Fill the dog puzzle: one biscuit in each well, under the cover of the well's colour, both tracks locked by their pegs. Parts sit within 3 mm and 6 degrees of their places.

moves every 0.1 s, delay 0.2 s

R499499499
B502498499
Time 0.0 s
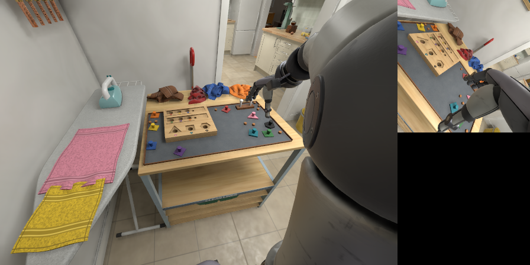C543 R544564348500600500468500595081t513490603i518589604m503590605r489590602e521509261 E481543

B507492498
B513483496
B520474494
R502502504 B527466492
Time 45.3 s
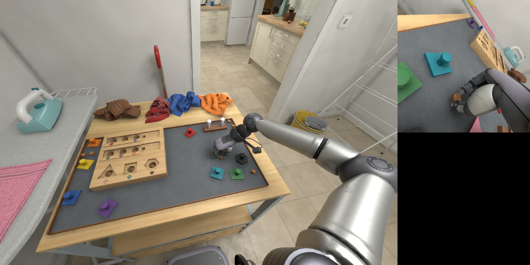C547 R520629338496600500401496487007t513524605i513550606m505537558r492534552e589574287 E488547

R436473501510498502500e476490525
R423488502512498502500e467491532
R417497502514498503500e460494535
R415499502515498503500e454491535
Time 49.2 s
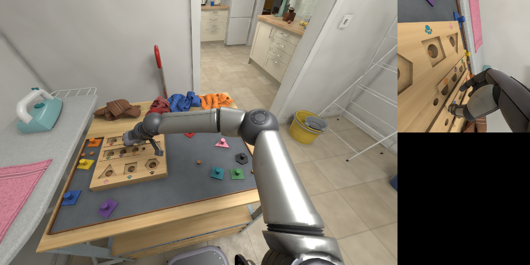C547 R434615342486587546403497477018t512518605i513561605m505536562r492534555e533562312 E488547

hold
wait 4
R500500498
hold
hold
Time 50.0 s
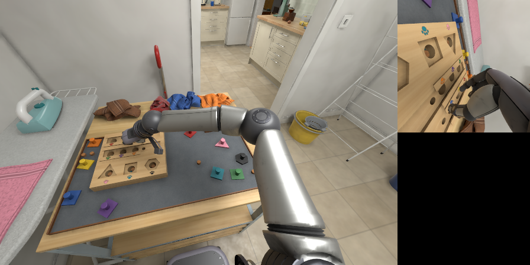C547 R434614342486588546403497477018t512518605i513561605m505536562r492534555e533562312 E488547

hold
R509499498499500499500
R521499496497500499500
R542499493494500498500e539501498
R559498491490500497500e553504495
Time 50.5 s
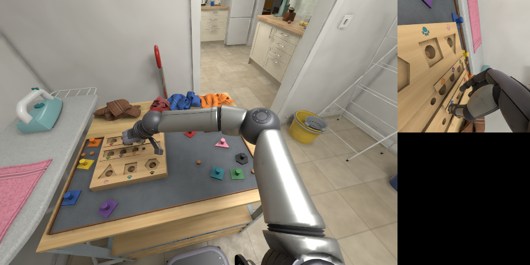C547 R436614342486588546403497477018t512518605i513561605m505536562r492534555e536561312 E488547

R573498489486500496500e564507490
R579498488482500495500e565509485
R582499487480500494500e564511480
R582500486479500494500e560513476
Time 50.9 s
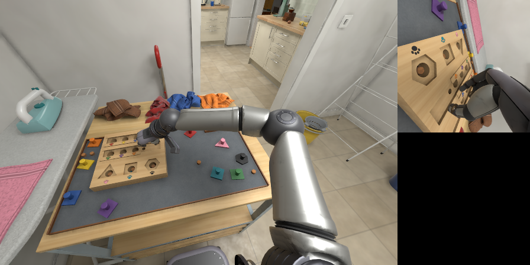C547 R458614339490594533402497478018t513518605i513561605m505536562r492534555e555563309 E488547

R581507486480500494500e555514473
R576515487482500494500e547514473
R562526490485500495500e535516478
R544534493488500496500e521516486
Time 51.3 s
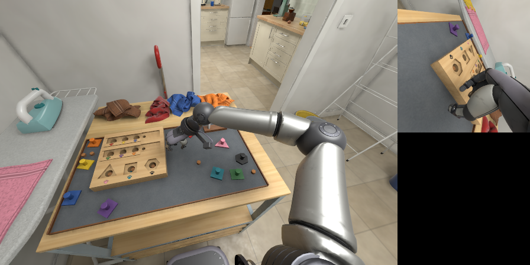C547 R482615334495599514402498479018t513518605i513561605m505536562r492534555e574567301 E488547

R524534496492500497500e511515493
R511527498
R503516499498500499500
hold
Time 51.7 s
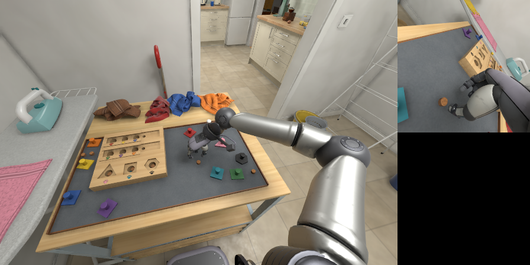C547 R497625332499600501402500479018t513518605i513561605m505536562r492534555e579572297 E488547

hold
hold
hold
R498504500500500501500t500506500i500495500
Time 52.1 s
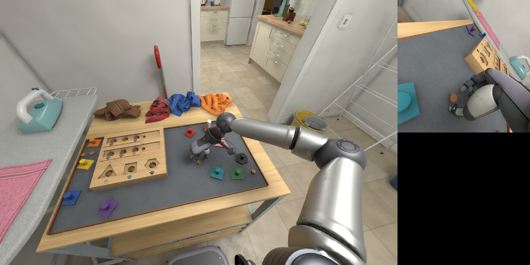C547 R497629332500600500402500479018t513518605i513561605m505536562r492534555e579573297 E488547

R497509500499500503500
R497512500t500506500i500495500
R498511500t500505500i500494500
Rt500504500i500495500
R499503499t500504500i500494500
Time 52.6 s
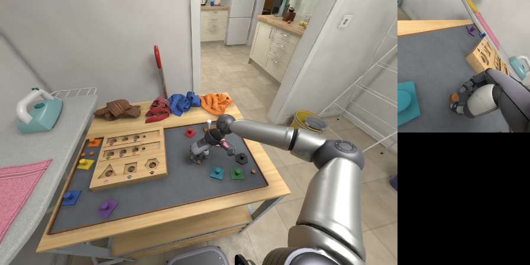C547 R497631332497600499402497479010t513524605i513556606m505536562r492534555e579575298 E488547

Rt500501500i500498500
Rt500504498i500495498m500500499r500500499
Ri501495498m500500498r500500498
Rt501506498i501494498m500500497
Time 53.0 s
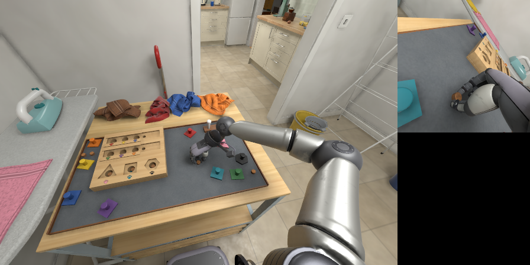C547 R497633332497600499402497479006t513526604i513552605m505536562r492534555e579575298 E488547

Rr500500498
Rm500500498r500500498
R499495499t500506499m500500498r500501498
R499487499501500500500
R492474500503500501500
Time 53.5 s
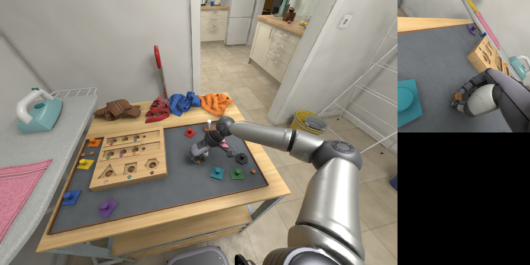C547 R497633332497600499402497479005t513526604i513551605m505537559r492534552e579575298 E488547

R481462502506500502500
R463462504510500502500
R445473507513500503500e469485520
R431486508515500503500e459489525
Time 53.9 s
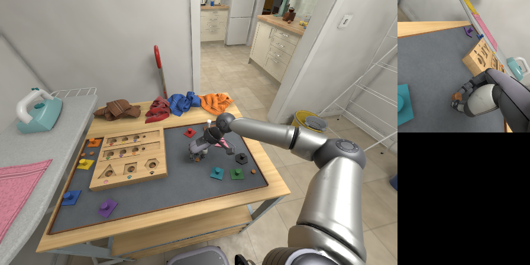C547 R492623333495600505402497479005t512526604i513551605m505536558r492535551e577571299 E488547

R424495509517500504500e452493526
R422498510518500505500e446490524
R422500509518500505500e441489521
R422500510518500505500e437489517
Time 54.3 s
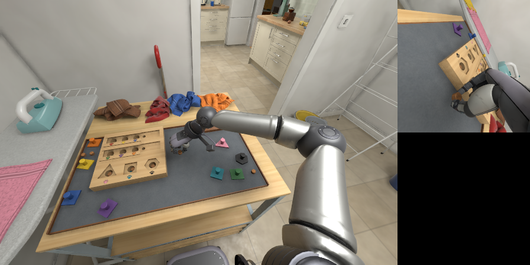C547 R472619336493598520402497478005t512526604i513551605m505536558r492535551e562567307 E488547

R422500510518500504500e433492513
R426502509516500504500
R433503508513500503500
R447507506510500503500
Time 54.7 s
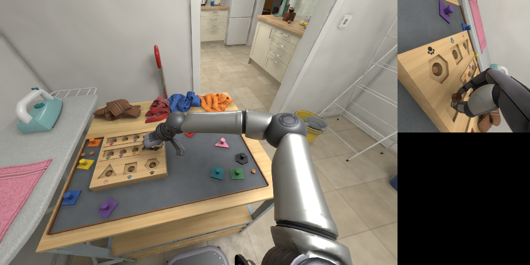C547 R446619340488591539403497477005t512526604i513551605m505536558r492535551e541564312 E488547

R463512505507500502500
R479515503
R491515501
R497511500
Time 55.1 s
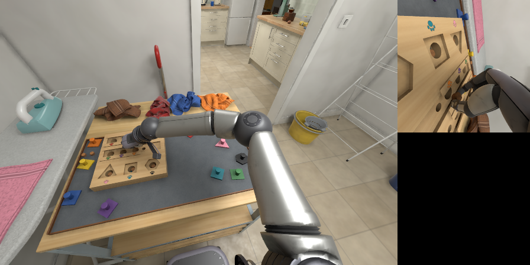C547 R429622343486586548403497477005t512526604i513551605m505536558r492535551e527565312 E488547

R499507499t502506499
hold
hold
hold
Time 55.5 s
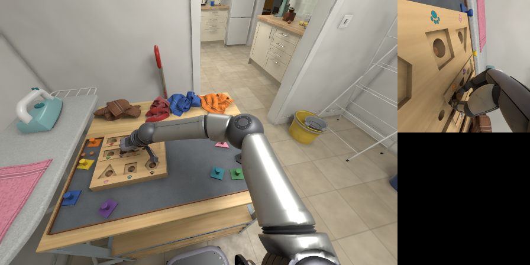C547 R428626343485586549403497477005t513526605i513552605m505536558r492535551e525567312 E488547

hold
Rt500503499i500497499
Rt499500500i500499500
Rt500498500i500502500
Rt500497500i500503500
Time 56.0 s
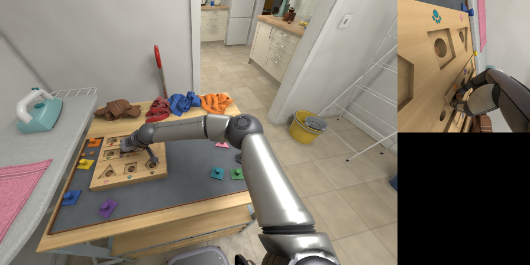C547 R428626343485586549403497477007t513525605i513552605m505536558r492535551e525567312 E488547

Rt501496500i500504500
Rt500493500i500507500m500500501r500500501
Ri500506500m500500502r500499503
hold
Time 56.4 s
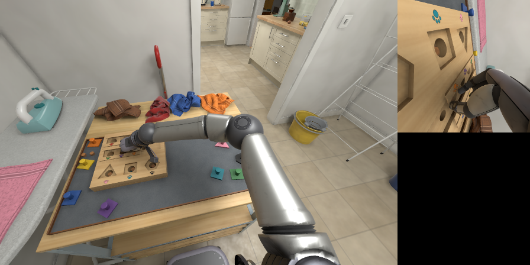C547 R428626343485586549403497477013t513521605i513556605m505536558r492535551e525567312 E488547

R500499499m500500502r500499503
Rm500500502
R500498499r500500501
R500497499m500500502
R501492499e504499500
R503487499e506496500
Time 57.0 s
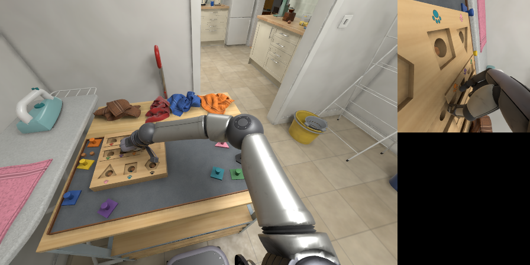C547 R428626343485586549403497477019t513517605i513561605m505536561r492533555e526566312 E488547

R516485496499501500500e517493501
R536488493497504500500e536487500
R557493490495507501500e555487498
R571497487493510501500e567490494
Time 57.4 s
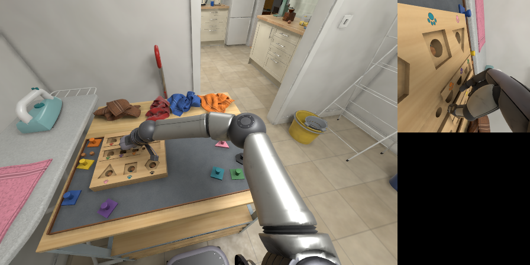C547 R431622343486586549403496478019t513517605i513561605m505536562r492534555e531564312 E488547

R576499486492512501500e571495489
R578499485491513501500e573497482
R578499485490514501500e571500476
R579499485488516500500e571502469
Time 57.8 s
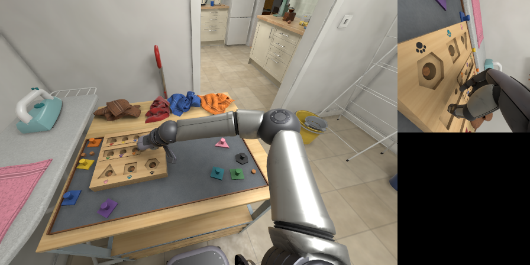C547 R456621338490590543401493491019t513517605i513561605m505536562r492534555e553562309 E488547

R579499485487517500500
R579500486487517501500
R578500486487517501500
R578500486487517501500
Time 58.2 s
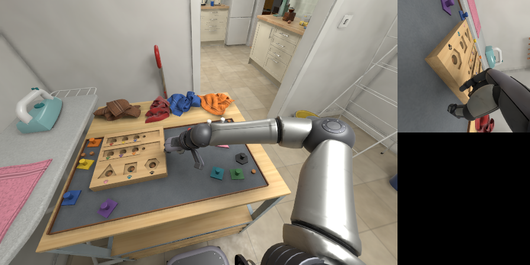C547 R479621334495594533401493508019t513517605i513561605m505536562r492534555e577563298 E488547

R578499486487517501500
R578499486488517501500
R579500486488516500500
R579500486489515500500
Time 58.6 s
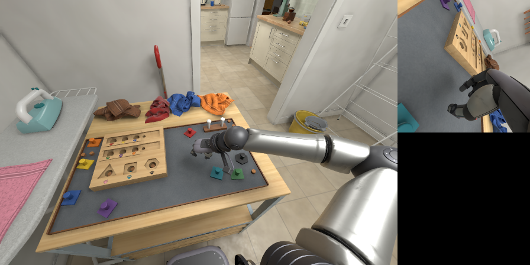C547 R509620329499598519405493530019t513517605i513561605m505536562r492534555e595569278 E488547

R578502486489514500500
R577503487490513501500e513531437
R571507488491511500500
R561513490493508500500
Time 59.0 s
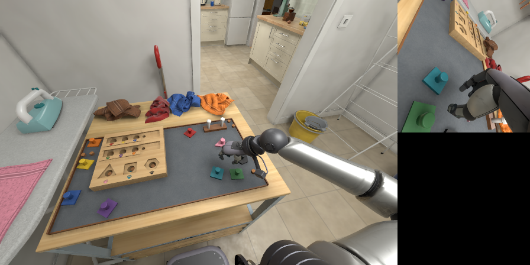C547 R531621325500600508411496545019t513517605i513561605m505536562r492534555e603581256 E488547

R544517492495506500500
R526519495
R511515498
R503509500
